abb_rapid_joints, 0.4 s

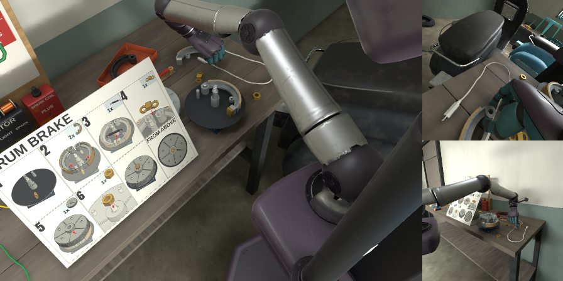R joints -1 75 25 35 -49 104 164, 670 -16 24, 14 -18 -97, -80 -61 -1, 14, tips 16 26 124, 16 67 125, 6 44 74, -10 40 66, -22 39 59. Torso joints 637. Base. Camera -120 406 843, 50 -26 -82, -47 -89 0
MoveAbsJ [-1.2,74.8,25.4,35.0,-49.0,104.3,163.8], vmax, fine, tool0;
g_MoveTo 14.5;
Set_thumb [15.5,25.8,124.2];
Set_index [15.5,66.8,125.3];
Set_middle [6.3,43.8,74.2];
Set_ring [-9.8,40.1,65.9];
Set_little [-21.6,39.0,59.4];
Set_torso [637.1];
Set_base [0.0,0.0,0.0];

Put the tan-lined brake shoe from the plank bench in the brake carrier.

g_MoveTo 0.0;
Set_thumb [16.6,42.7,120.4];
Set_index [17.5,50.2,120.6];
Set_middle [6.3,43.8,72.2];
Set_ring [-9.8,40.1,63.9];
Set_little [-20.6,39.0,57.4];
Set_base [0.0,0.1,0.0];
